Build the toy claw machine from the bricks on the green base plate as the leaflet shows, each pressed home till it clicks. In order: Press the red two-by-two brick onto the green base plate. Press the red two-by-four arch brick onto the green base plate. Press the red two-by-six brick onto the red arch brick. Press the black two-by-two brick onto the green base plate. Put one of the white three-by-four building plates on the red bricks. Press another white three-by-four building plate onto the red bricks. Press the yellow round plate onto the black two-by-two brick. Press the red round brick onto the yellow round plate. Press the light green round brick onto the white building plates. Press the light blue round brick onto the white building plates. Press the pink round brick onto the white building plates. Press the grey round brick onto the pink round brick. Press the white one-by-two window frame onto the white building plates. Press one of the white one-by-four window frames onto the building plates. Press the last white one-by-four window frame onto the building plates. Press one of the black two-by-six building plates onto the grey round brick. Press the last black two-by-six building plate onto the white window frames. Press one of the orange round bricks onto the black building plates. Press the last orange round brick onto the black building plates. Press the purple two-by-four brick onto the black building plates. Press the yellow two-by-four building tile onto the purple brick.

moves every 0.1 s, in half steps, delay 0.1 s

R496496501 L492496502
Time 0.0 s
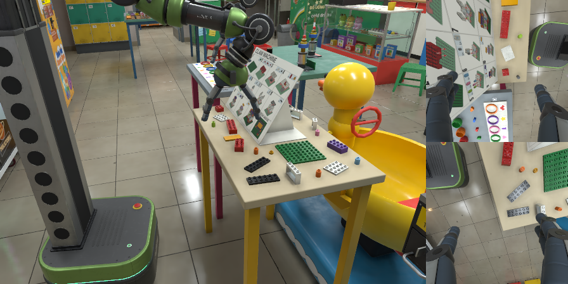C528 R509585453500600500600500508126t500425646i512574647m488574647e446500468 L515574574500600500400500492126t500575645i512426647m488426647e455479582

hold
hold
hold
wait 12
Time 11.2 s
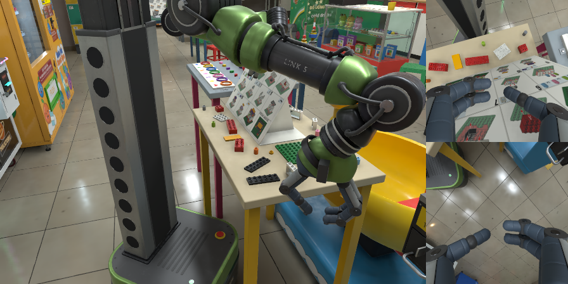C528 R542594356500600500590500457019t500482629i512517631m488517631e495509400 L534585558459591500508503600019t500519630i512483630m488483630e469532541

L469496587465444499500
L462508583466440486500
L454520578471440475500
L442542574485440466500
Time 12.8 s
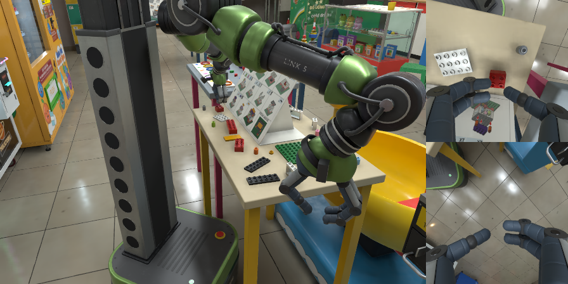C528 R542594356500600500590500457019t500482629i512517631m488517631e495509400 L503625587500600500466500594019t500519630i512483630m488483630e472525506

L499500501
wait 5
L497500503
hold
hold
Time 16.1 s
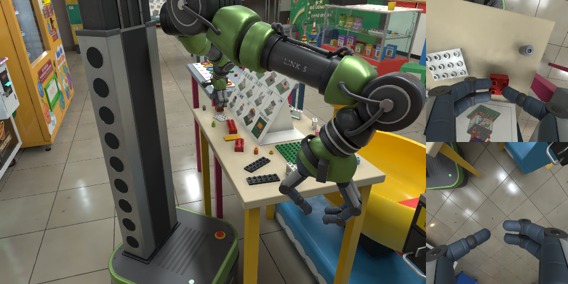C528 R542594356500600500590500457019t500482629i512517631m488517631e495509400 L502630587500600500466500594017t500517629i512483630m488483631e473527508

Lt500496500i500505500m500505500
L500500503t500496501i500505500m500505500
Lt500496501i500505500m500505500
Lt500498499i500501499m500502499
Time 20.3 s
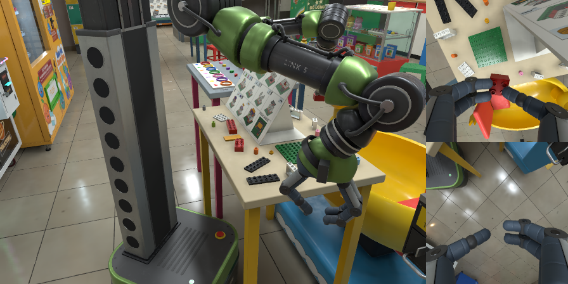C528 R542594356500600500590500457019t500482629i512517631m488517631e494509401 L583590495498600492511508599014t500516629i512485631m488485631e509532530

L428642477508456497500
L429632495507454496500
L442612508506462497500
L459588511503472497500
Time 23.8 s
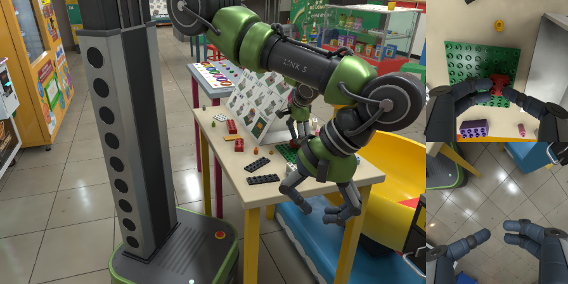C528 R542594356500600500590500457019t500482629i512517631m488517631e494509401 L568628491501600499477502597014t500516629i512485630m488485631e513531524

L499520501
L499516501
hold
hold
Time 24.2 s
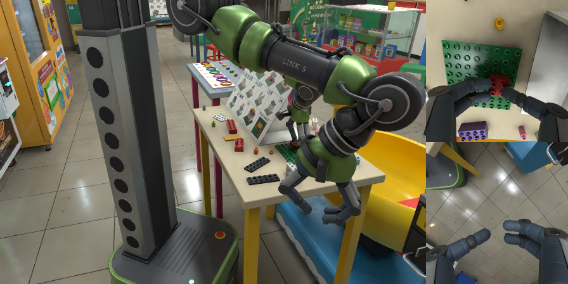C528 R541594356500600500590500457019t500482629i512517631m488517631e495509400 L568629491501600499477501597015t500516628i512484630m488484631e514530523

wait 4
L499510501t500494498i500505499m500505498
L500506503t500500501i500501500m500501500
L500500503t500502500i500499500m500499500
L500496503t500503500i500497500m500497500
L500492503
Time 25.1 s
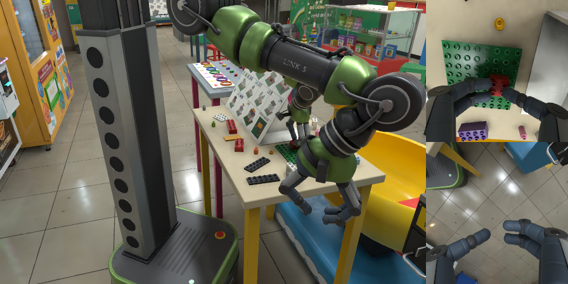C528 R542594356500600500590500457019t500482629i512517631m488517631e494509400 L568629491501600499477501597016t500517628i512484630m488484630e513531523

L499484501
L496478501t500501501m500498500
L496470501t500502502i500499501m500501500
L496466496499508499500t500499500i500501500m500502499
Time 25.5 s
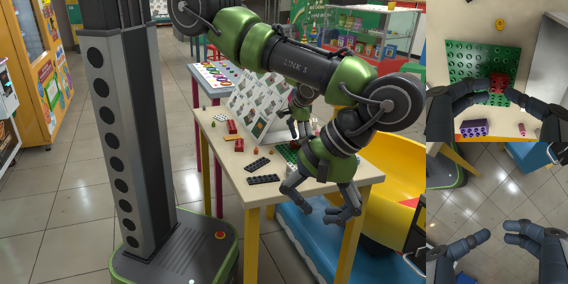C528 R542594356500600500590500457019t500482629i512517631m488517631e494509401 L568627491501600499477502597021t500520628i512482630m488481631e511531525

L493464487494520497500t500499501m500501500
L476474473489546495500t500497499i500502499m500502499
L458486462484570493500t500499501i500501501m500500501
L430494460484594493500i500500501
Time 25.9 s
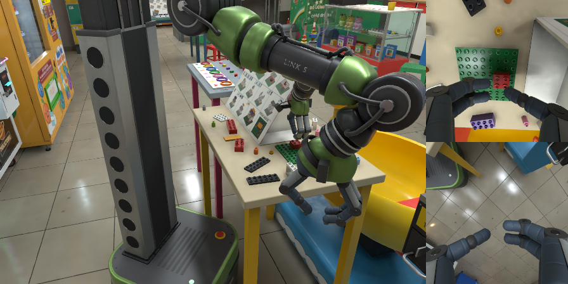C528 R542594356500600500590500457019t500482629i512517631m488517631e494509401 L565621488502600494494506600018t500518629i512483630m488483630e504533529

L410496466487610493500
L392496479493618493500
L384498496496620493500
L379500519504620493500
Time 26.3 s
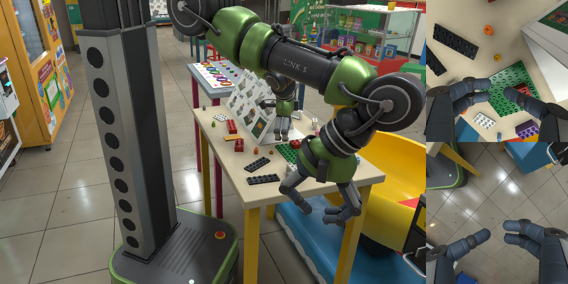C528 R542594356500600500590500457019t500482629i512517631m488517631e494509400 L549621482499599487557511581019t500518630i512482631m488482631e490535544

L378500540510618493500
L382498558514612491500
L391498569514604491500
L413508566511584491500
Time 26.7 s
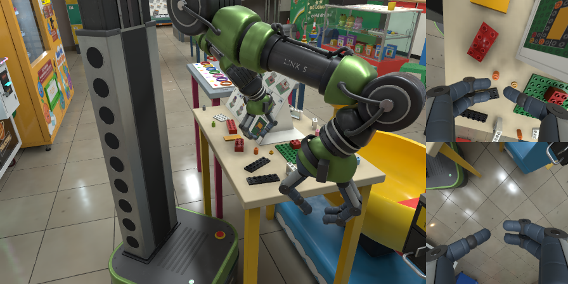C528 R542594356500600500590500457019t500482629i512517631m488517631e494509400 L530621487497600494595505532019t500518630i512482631m488482631e484532560

L437518553506560494500
L467524532503534497500
L485522516
L496516504
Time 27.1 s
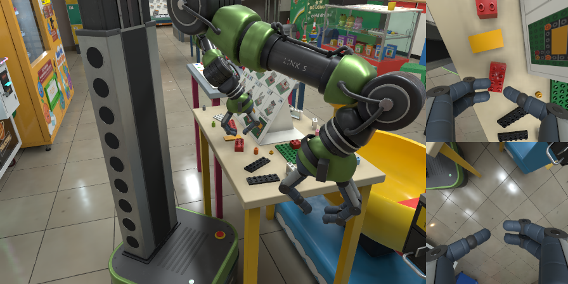C528 R542594357500600500590500457019t500482629i512517631m488517631e495509400 L518623498500600500599500489019t500518630i512482631m488482631e485528575

hold
hold
hold
hold
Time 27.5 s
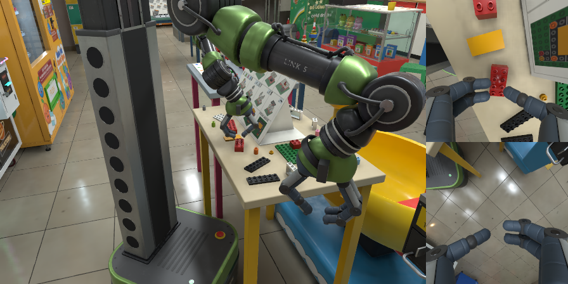C528 R542594356500600500590500457019t500482629i512517631m488517631e495509400 L518625498500600500599500489019t500518630i512482631m488482631e485528574

hold
hold
L499510496
L498520493
L498526493
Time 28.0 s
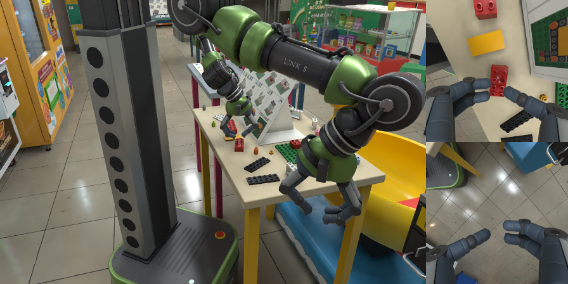C528 R542594356500600500590500457019t500482629i512517631m488517631e495509400 L518626497500600500599500489019t500518630i512482631m488482631e486529573

L497524497
L499518499
L499512501
hold
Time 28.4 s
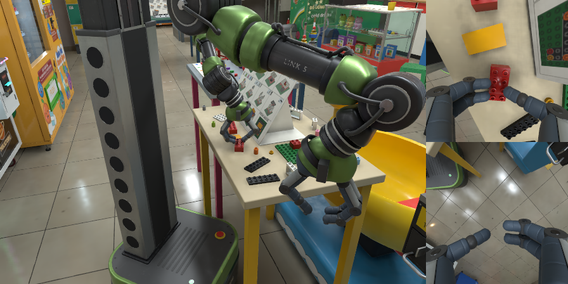C528 R542594356500600500590500457019t500482629i512517631m488517631e495509400 L518630496500600500599500489019t500518630i512482631m488482631e486529571

hold
hold
Lt500495500i500505500m500506500
hold
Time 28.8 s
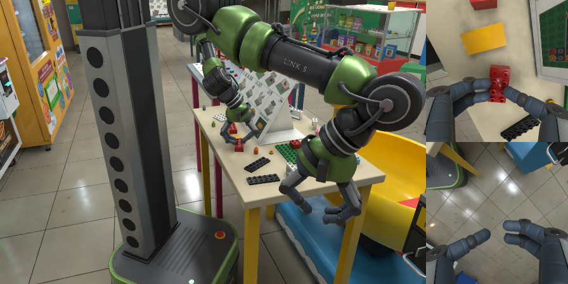C528 R542594356500600500590500457019t500482629i512517631m488517631e495509400 L518630496500600500599500489017t500517630i512483631m488483631e486530571

Lt500495500i500505500m500506500
Lt500497498i500502498m500503498
Lt500493495i500505497m500506496
Lt500489492i500508495m500509494
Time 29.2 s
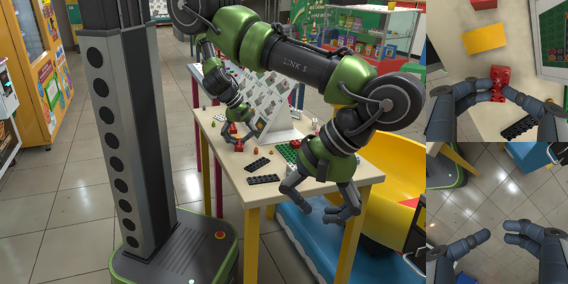C528 R542594356500600500590500457019t500482629i512517631m488517631e495509400 L518630496500600500599500489014t500516630i512485631m488485632e486530571

L499500501t500488492
hold
Lt500491495i500506497m500507496
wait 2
L499492501
L500484500
L504466499497496500500
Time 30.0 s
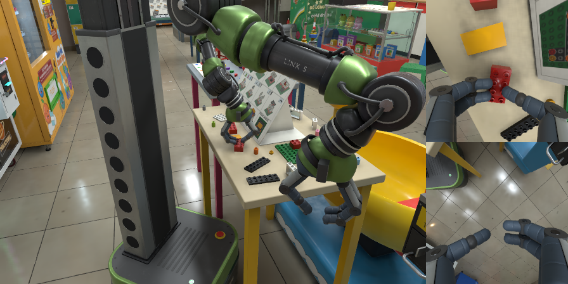C528 R542594356500600500590500457019t500482629i512517631m488517631e495509400 L518630496500600500599500489014t500516630i512485631m488484631e486529571

L515452493494492500500
L539442480489484500500
L569440466484476499500
L600448455484470496500
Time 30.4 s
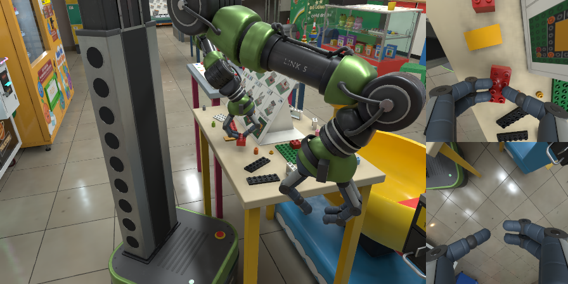C528 R542594357500600500590500457019t500482629i512517631m488517631e495509400 L522622494500600496600500495014t500516630i512485631m488484631e482529572

L622458446490468493500
L638474441503472491500m500508496
L645486443514478491500t500490494i500507496m500509495
L642496454518480498500t500489493i500508496
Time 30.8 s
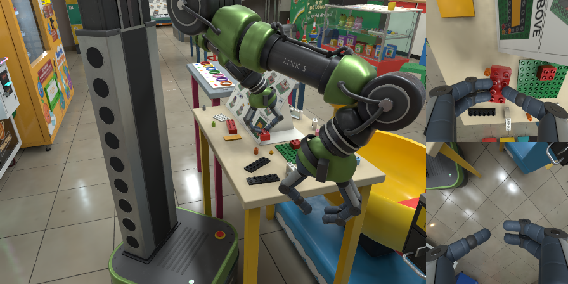C528 R542594356500600500590500457019t500482629i512517631m488517631e495509400 L544615484504600492599497513014t500516630i512485631m488484631e484533554

L631506471516480504500t500488493m500510495
L605518490509482508500
L575528503502484507500
L541530506499490504500
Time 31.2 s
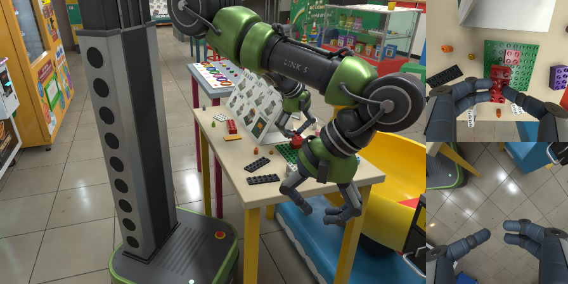C528 R542594356500600500590500457019t500482629i512517631m488517631e494509401 L566617480502600501597498524014t500516630i512485631m488484631e495534537

L517524505
Lt500490494i500507497m500509495
L499504501t500492495i500506497m500507496
hold
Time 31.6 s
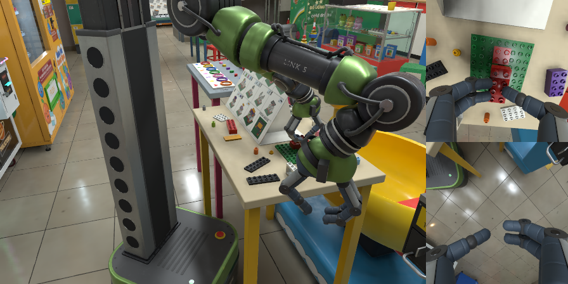C528 R542594356500600500590500457019t500482629i512517631m488517631e494509401 L570621480500600500596500527014t500516630i512485631m488484631e497534535

hold
hold
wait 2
L499500499
L499506496
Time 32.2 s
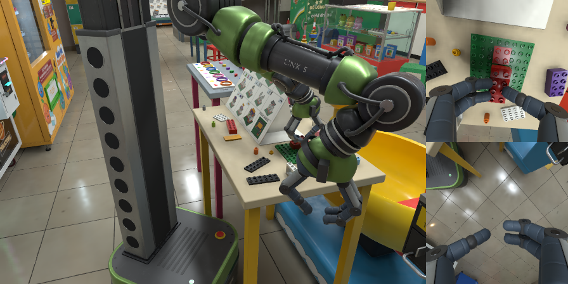C528 R542594356500600500590500457019t500482629i512517631m488517631e494509400 L570621480500600500596500527014t500516630i512485631m488484631e497534535

L500520497
L500534500
L499534501
L499524504
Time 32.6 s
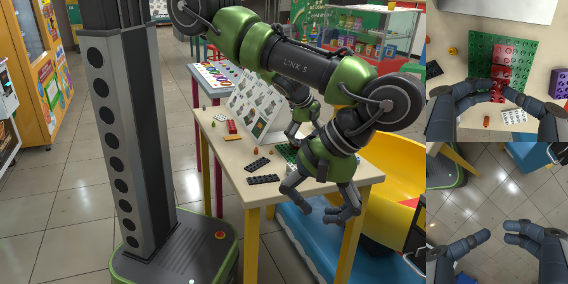C528 R542594356500600500590500457019t500482629i512517631m488517631e494509400 L570625479500600500596500527014t500516630i512485631m488484631e499534533

L499514504
L499510504
hold
L499502501
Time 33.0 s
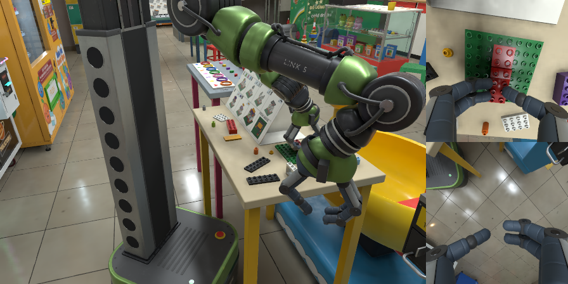C528 R542594356500600500590500457019t500482629i512517631m488517631e494509400 L570628480500600500596500527014t500516630i512485631m488485631e500534532

Lt500491495m500508496
hold
Lt500490494i500506497m500509495
Lt500489494i500507497
Lt500488493i500508496m500510494
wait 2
L499510501
L499518501
L499524501
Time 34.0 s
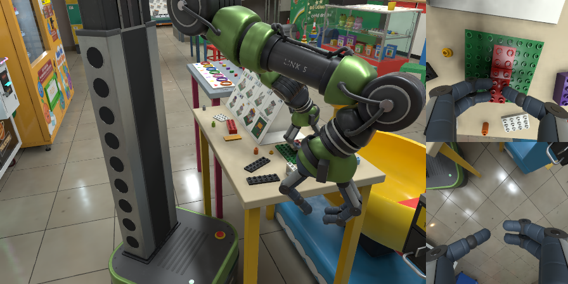C528 R542594356500600500590500457019t500482629i512517631m488517631e494509400 L570628480501600500596499527014t500516630i512485630m488485631e500534532

L497526503
L497526503m500510496
L497524503500500503500
hold
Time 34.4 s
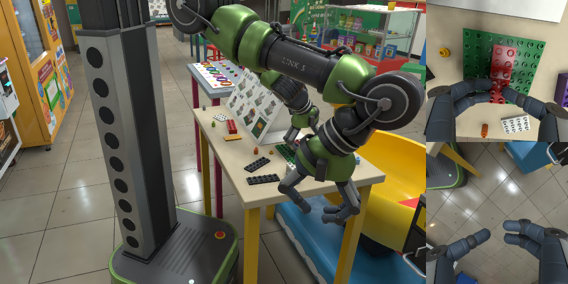C528 R541594357500600500590500457019t500482629i512517631m488517631e495509400 L570629480501600500596499527015t500516628i512484629m488484630e501534531

hold
hold
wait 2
L497516503t500494498i500505499m500506498
L499512501t500499500i500501500m500501500
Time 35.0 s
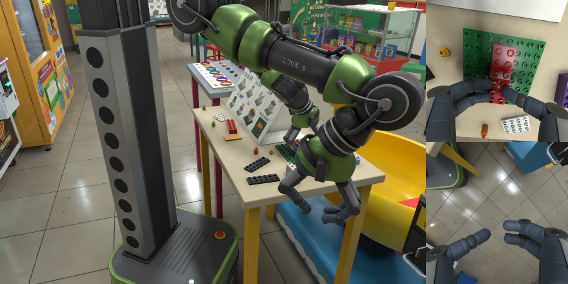C528 R541594357500600500590500457019t500482629i512517631m488517631e495509400 L570629480501600500596499528015t500516627i512484629m488483630e501534531

L499506501t500502500i500499500m500499500
R500502506500498500500 L499498501i500498500m500498500
R500512525503486503500 L497492503
R502526552507472504500 L497486503t500502501
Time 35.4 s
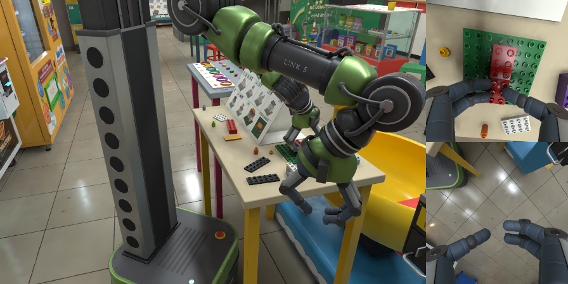C528 R542595357499600501591501459019t500482629i512517631m488517631e495509401 L570629479500600500596500527018t500517627i512483629m488482630e501534531

R504540585510456507500 L497476503i500499501
R503548612514444511500 L500470503500498500500t500503502i500498502m500499501
R502552633517434514500 L511464505499486504500t500500501i500500501m500501500
R498552649519430515500 L530462509496470507500t500500502i500501501m500501501
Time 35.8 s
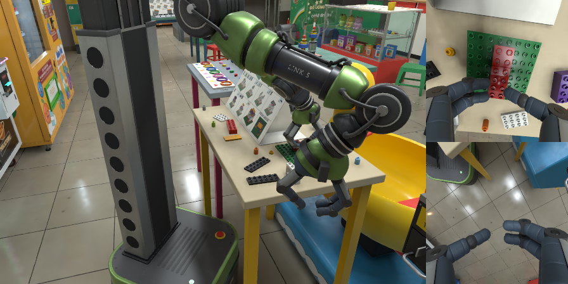C528 R543603375492599507599509490019t500482629i512517631m488517631e498511409 L570625480499600500595501530021t500519629i512481630m488481630e499534533

R495550657520428514500 L555468520493442513500t500498499i500502499m500502499
R494546661519426510500 L575476531490416516500t500501500i500500501m500500501
R488542664514426505500 L584478548486396517500t500500501i500501500
R484534666513426501500 L583476564480382514500
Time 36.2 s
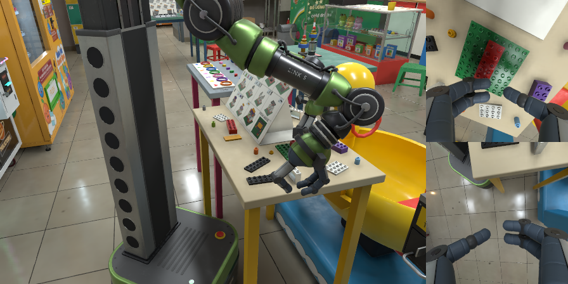C528 R542611399481598512594514530019t500482629i512517631m488517631e499515420 L580620483493600493578509562019t500518629i512482631m488482630e506533529

R478526669513424496500 L573476582479376510500m500501500
R473520669513422490500 L562480594479372507500
R470516669513416487500 L550488604486372506500
R470514666514410486500 L538496613492372509500
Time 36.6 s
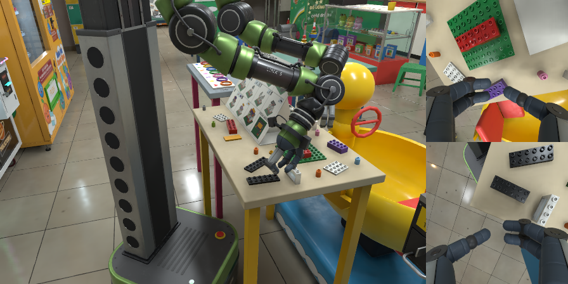C528 R538616433479597508565507576019t500481629i512517631m488517631e482527441 L594617500500597475504525597019t500518630i512483630m488483631e518530530

R471512664515404484500 L531498620497372509500
R470514666517402486500 L524498627502370510500
R467512666518400487500 L519498633507372513500
R466510665518398487500 L518496634512374517500
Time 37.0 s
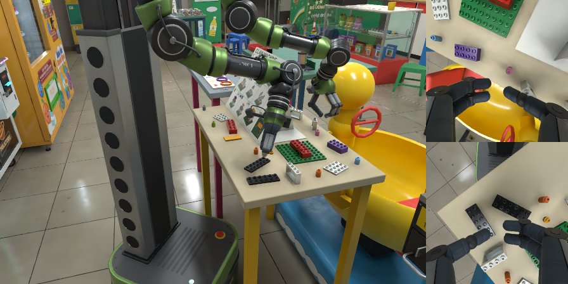C528 R533619463483598506511496599019t500481629i512517631m488517631e468531450 L600616522513597480432524569018t500518630i512483630m488483631e524529535

R461508663520396488500 L515496626515388525500
R459506663520396488500 L513494610516402532500
R456504663520394488500 L510490593513418530500
R454502662517392488500 L505486578512432522500
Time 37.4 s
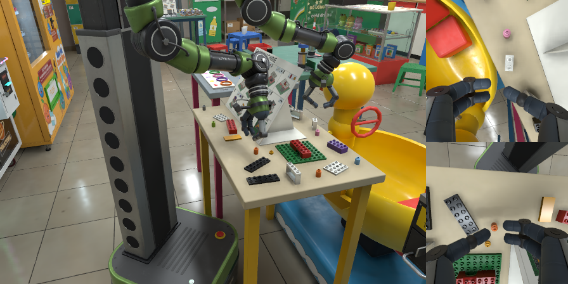C528 R526620492486599506448488585019t500481629i512517631m488517631e461532454 L602616543505600495401506516018t500518630i512483630m488483631e539522542

R453500663513390487500 L499488558510452513500
R454500665508388486500 L498492537507470504500
R456500658504392482500 L497496517504486501500
R458504646503400480500
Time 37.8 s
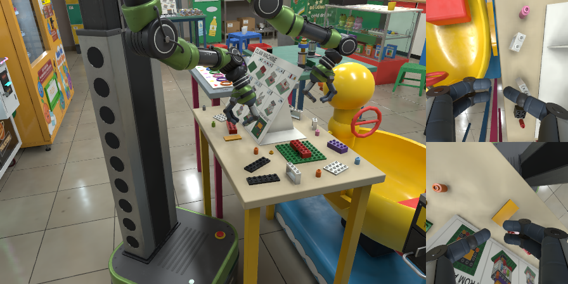C528 R519620517490599503409490540019t500481629i512517631m488517631e458532458 L603615551500600500400500493018t500518630i512483630m488483631e543519545

R466512615500420483500 L499498501500498500500
R476522582501444487500
R487524545501468493500
R495520520
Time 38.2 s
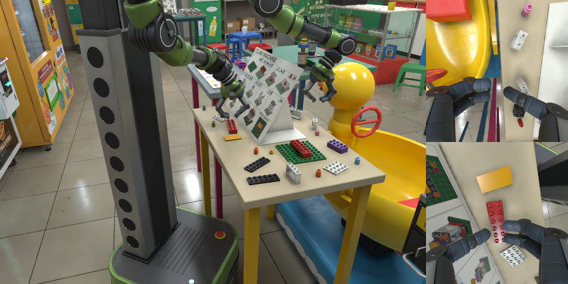C528 R513623537500600499400500493019t500481629i512517631m488517631e459530468 L603615552500600500400500492018t500518630i512483630m488483631e544519546

R497512503
hold
hold
hold
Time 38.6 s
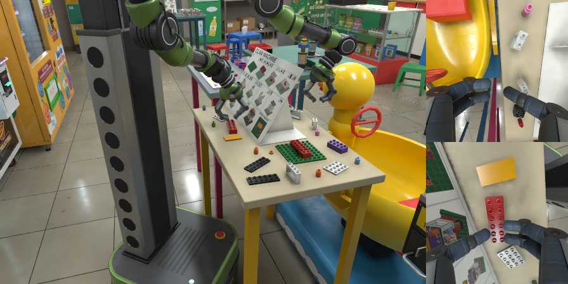C528 R513625537500600500400500491019t500481629i512517631m488517631e459529468 L603615552500600500400500492018t500518630i512483630m488483631e544519546

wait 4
L497496497
R497498500
L496496496
R496498499
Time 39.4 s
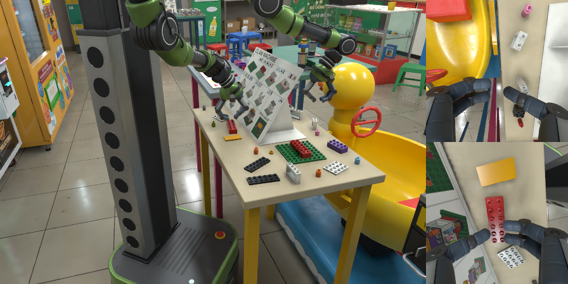C528 R513625537500600500400500492019t500481629i512517631m488517631e459529468 L603615551500600500400500492018t500518630i512483630m488483631e544519546

hold
hold
hold
R497512497
R497524494
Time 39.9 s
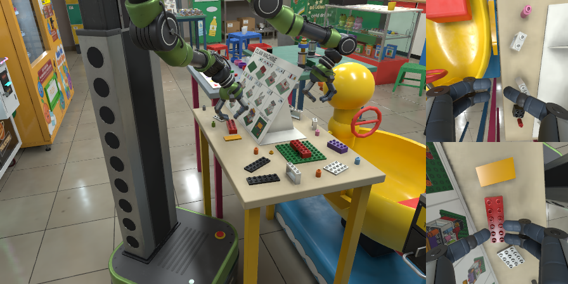C528 R513625537500600500400500492019t500481629i512517631m488517631e459530468 L603615551500600500400500492018t500518630i512483630m488483631e543519546

R496528496
R497524497
hold
hold
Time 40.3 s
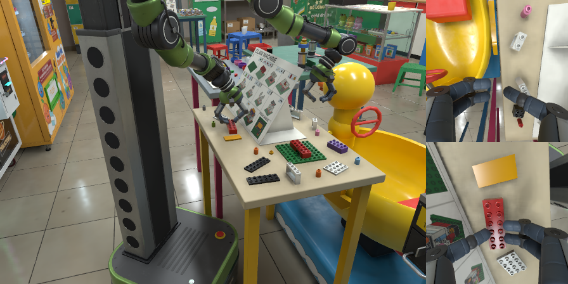C528 R513630537500600500400500492019t500481629i512517631m488517631e460529471 L603615551500600500400500492018t500518630i512483630m488483631e543519546

hold
Rt500504500i500496500m500496500
Rt500505500i500495500m500495500
Rt500505500i500495500m500495500
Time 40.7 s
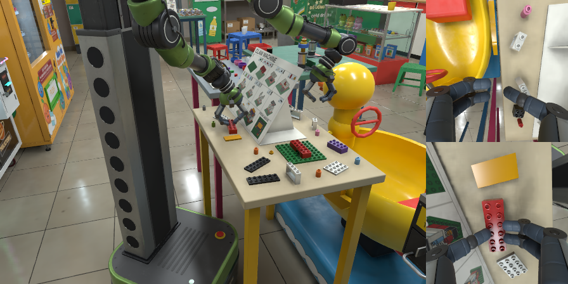C528 R513630537500600500400500492015t500483629i512516631m488516631e460529471 L603615551500600500400500492018t500518630i512483630m488483631e543519546

Rt500502499i500499499m500499499
Rt500506496i500495497m500496497
Rt500510493i500493495m500493495
Rt500511492i500491495m500491495
Rt500511493
hold
